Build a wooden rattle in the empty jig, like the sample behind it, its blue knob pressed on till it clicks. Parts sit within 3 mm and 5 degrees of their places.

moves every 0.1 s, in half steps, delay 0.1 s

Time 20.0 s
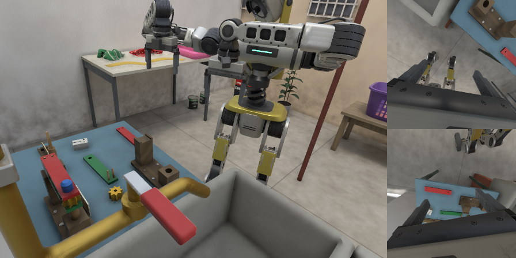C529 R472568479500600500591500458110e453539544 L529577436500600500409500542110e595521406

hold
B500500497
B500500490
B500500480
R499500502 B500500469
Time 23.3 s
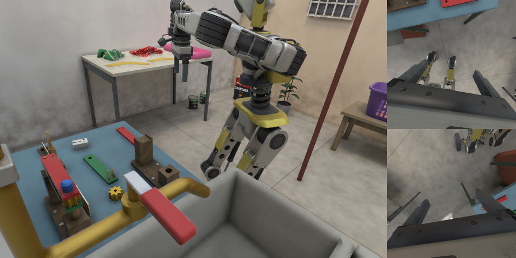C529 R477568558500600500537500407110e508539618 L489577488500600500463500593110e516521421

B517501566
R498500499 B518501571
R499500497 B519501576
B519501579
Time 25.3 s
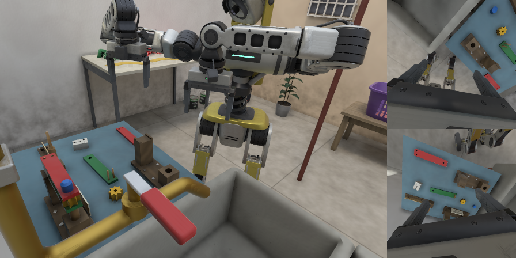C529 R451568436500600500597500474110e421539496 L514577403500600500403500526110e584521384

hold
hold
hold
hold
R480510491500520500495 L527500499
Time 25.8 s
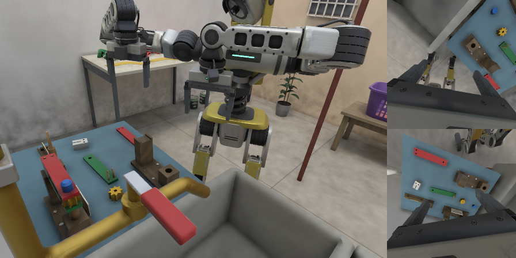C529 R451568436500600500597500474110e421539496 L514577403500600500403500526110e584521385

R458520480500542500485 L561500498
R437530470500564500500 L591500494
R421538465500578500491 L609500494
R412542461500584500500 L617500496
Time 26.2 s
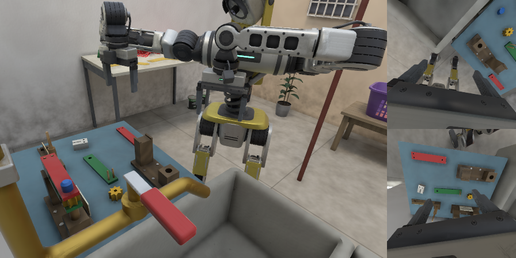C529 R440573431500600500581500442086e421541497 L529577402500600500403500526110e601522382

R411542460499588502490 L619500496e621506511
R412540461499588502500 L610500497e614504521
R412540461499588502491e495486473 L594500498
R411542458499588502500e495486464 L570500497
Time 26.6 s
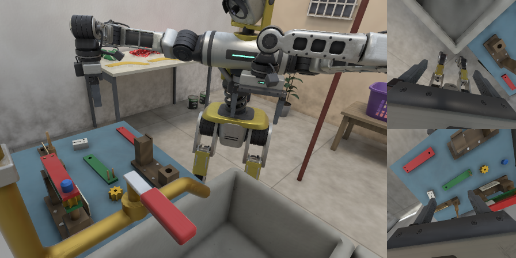C529 R421582423501600500530500404067e421539493 L553577402499600500403499526110e626524386

R413544459499588502490 L547500498
R413542459499588502500 L525500499
R415540460499586502494
R424536464499576502500
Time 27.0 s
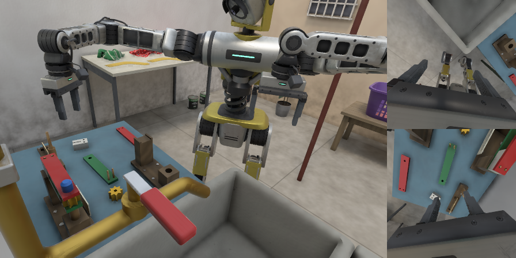C529 R403591415500600501465501406051e420535483 L562577401500600500403500526110e633525388

R437530470499564502497
R455520479497548501500
R472512485497530501500
R486506491499514502500
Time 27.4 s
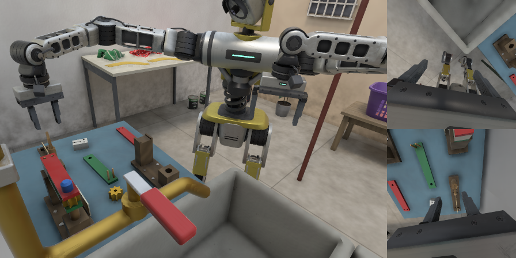C529 R390597409500600500429500430048e421534474 L562577401500600500403500526110e633525388

hold
R500500500500500500500
hold
hold
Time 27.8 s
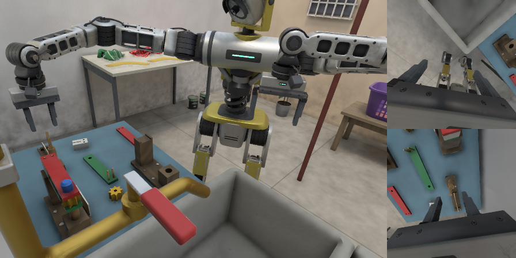C529 R389597409500600500426500432048e421534473 L562577401500600500403500526110e632525388

R502528501500500500488
R504554502
R502564501
R501556498
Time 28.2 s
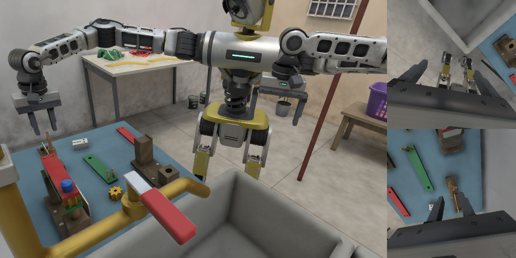C529 R390605409500600500426500432036e421537472 L562577401500600500403500526110e632525388

R501542498
R500528500
R500514500
hold
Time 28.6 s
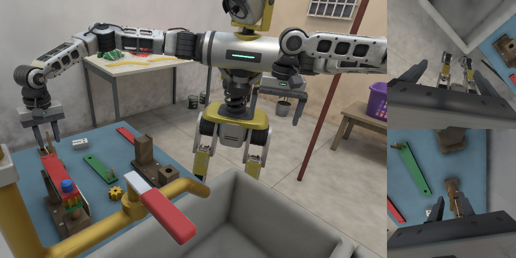C529 R390613409500600500426500432036e421539471 L562577401500600500403500526110e632525388

R500500500
R500500500500500500464
hold
hold
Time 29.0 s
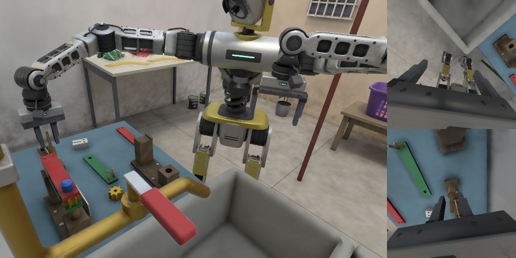C529 R390613409500600500426500432007e421539471 L562577401500600500403500526110e632525388

hold
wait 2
R500462500
R506424501500504500500
R537420497500518500500
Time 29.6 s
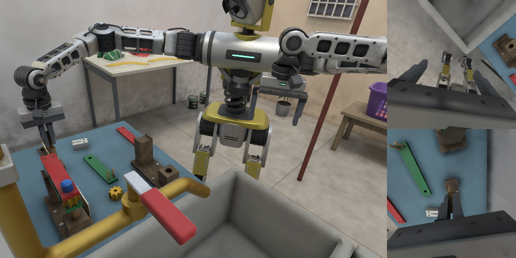C529 R390608409500600500426500432007e421537473 L561577401500600500403500526110e632525388

R574440493500534500500
R598466489500546500500
R612484488501552498500
R616494488501554498500
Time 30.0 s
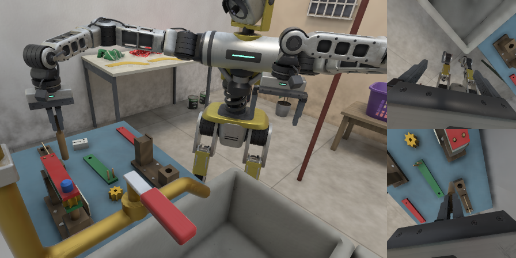C529 R406597407499600500411499454007e420535478 L562577401500600500403500526110e632525388

R616496488501554498500
R616496488499554497500e503486484
R616494488498556499500e506480474
R616494488500556500500e507476466
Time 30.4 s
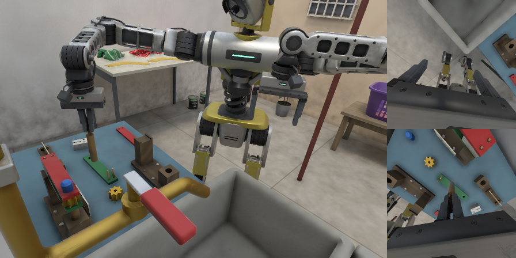C529 R431596405500600500400500493007e421532475 L562577401500600500403500526110e632525388

R616494488501556498500
R616494488501556498500
R614494488501554498500
R613496489501554498500
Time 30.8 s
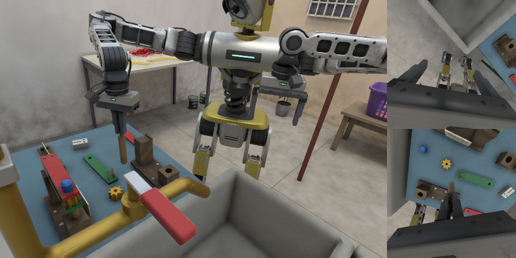C529 R457594402499600500406499533007e424527463 L561577401500600500403500526110e632525388

R613498489498554499500e533470429
R602502490498548499500e536472433
R583504493501542498500e534480441
R560506495501530498500
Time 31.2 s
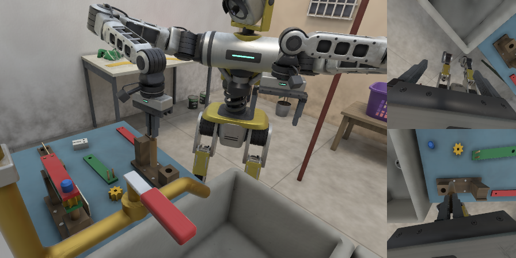C529 R480594400500600500424500565007e432522449 L562577401500600500403500526110e632525388

R537504496500520500500
R519502498
R505500498
hold
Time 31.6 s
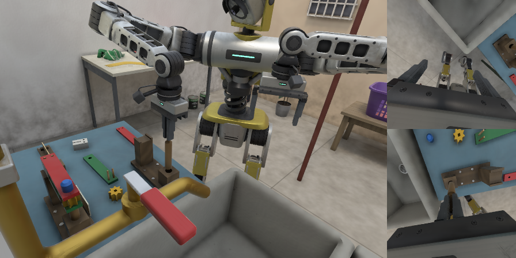C529 R487595399500600500432500574007e434521444 L562577401500600500403500526110e632525388

hold
hold
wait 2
R500506500
R501514498
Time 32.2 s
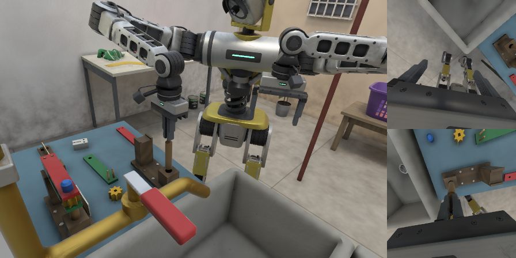C529 R487595399500600500432500574007e434521444 L562577401500600500403500526110e632525388

R501516498
R498516499
R500522500
R500532500
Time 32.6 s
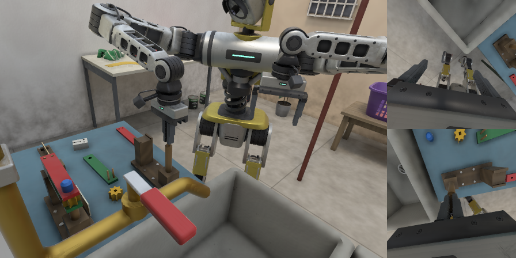C529 R487600399500600500432500574007e434523443 L562577401500600500403500526110e632525388

R500536500500500500500
R500536500
R500536500
R500534500
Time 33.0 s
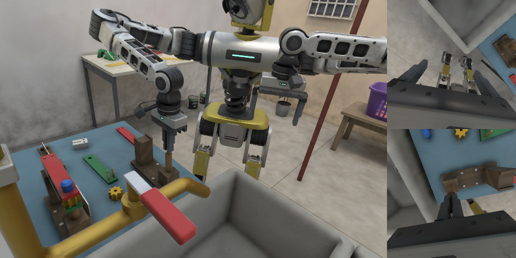C529 R487607399500600500432500574007e434527441 L562577401500600500403500526110e632525388

R500524500
R500514500
hold
hold
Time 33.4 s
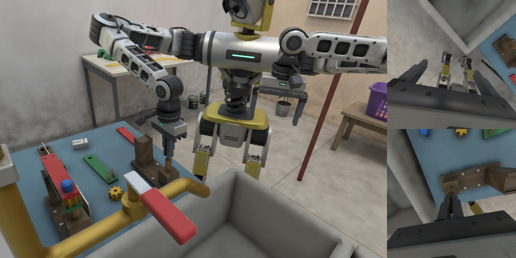C529 R487611399500600500432500574007e435528440 L562577401500600500403500526110e632525388

hold
R500500500500500500523
hold
hold
hold
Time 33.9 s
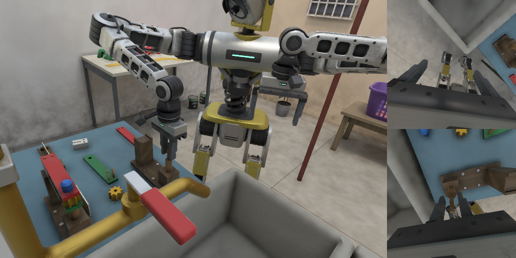C529 R487611399500600500432500574030e435528440 L562577401500600500403500526110e632525388

hold
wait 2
R500482500
R500462500e500478509
R500442500e499466515
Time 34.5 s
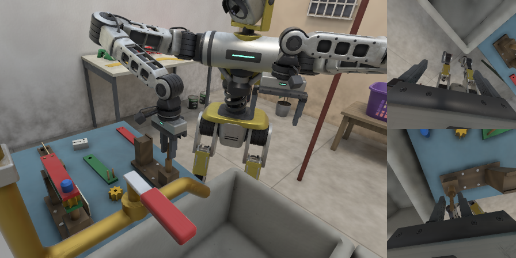C529 R487607399500600500432500574030e435526441 L561577401500600500403500526110e632525388

R492430503500504500506
R462442511500522500500
R428466521500540500506
R404504530500552500500
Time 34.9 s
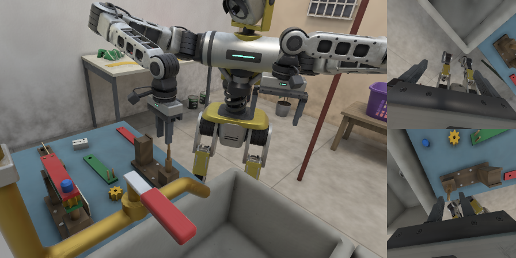C529 R479596401500600500444500583042e430522451 L562577401500600500403500526110e633525388

R396532533500558500507
R395548535500558500500e463552584
R394550536502558501506e470554583
R395552539502558501500e478552585
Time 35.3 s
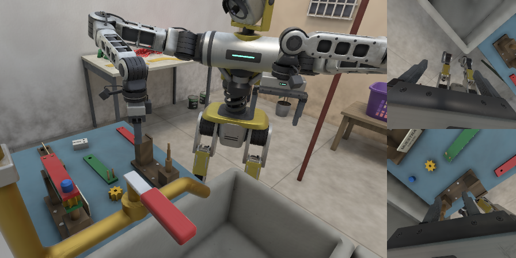C529 R459603407501600500479501598055e423529465 L562577401500600500403500526110e633525388

R398554538500558500506e487550575
R400554539500556500500e494540570
R399556541499556502507e499526559
R403558543501556503500e498524550
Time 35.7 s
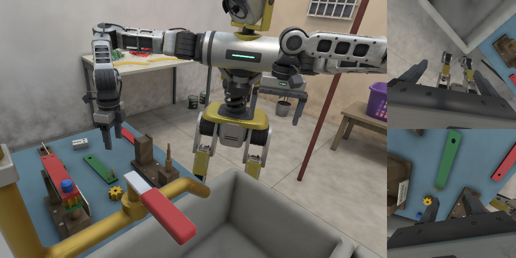C529 R434616417501600500527500596068e420541485 L562577401500600500403500526110e633525388

R405556542502556501504
R414550537500552500500
R427544532499544502500
R447532524499532502500
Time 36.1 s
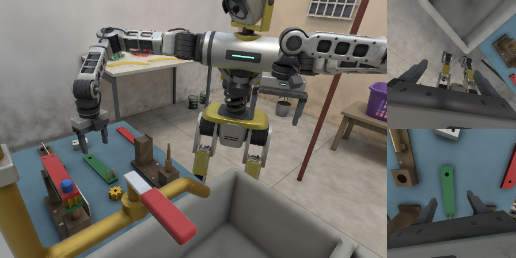C529 R416627426500600500562500579072e421544492 L561577401500600500403500526110e633525388

R466520515500520500500
R483510508500510500500
R495504502500502500503
R500500500
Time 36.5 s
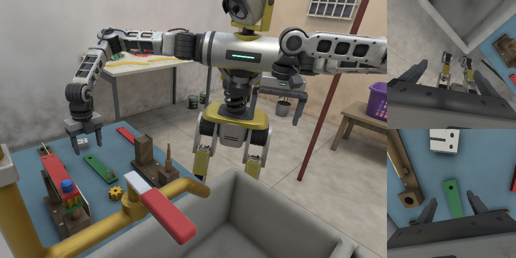C529 R411630428500600500569500572074e421545493 L562577401500600500403500526110e632525388

hold
hold
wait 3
R503522499500500500487
R503542499
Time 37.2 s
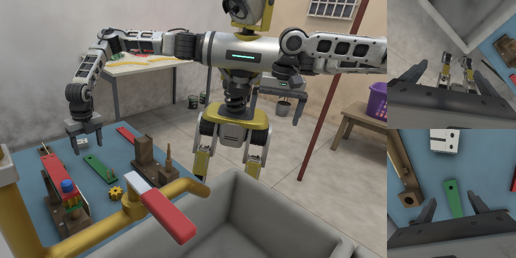C529 R411630428500600500569500573075e421545492 L562577401500600500403500526110e632525388

R502550501
R500544500
R500534500
R501520498
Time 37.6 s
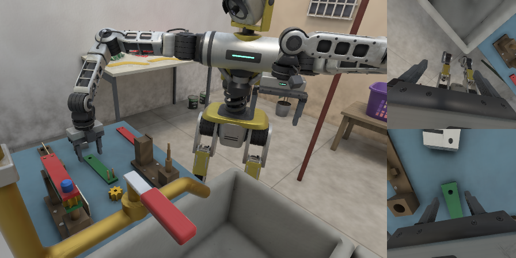C529 R411640428500600500569500573062e420545488 L562577401500600500403500526110e632525388

R500510500
hold
hold
R500500500500500500460
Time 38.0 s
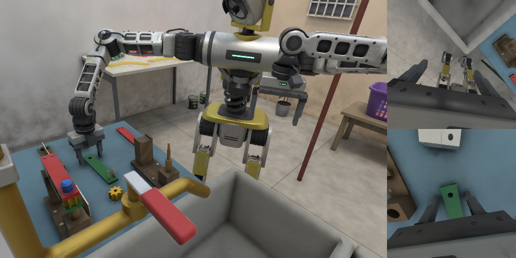C529 R411642428500600500569500573062e420546486 L562577401500600500403500526110e632525388

R500500500500500500460
R500500500500500500460
R500500500500500500465
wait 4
R503474499500498500500
